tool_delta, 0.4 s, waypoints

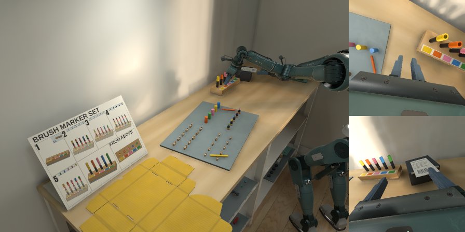R 613 687 1720, -87 18 45, 46 0 89, 110. L 324 663 1464, -29 94 16, 47 0 88, 23. Base. Camera 795, 0 53 85, 100 0 0

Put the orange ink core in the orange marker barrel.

R500500500 L466411524504454475500
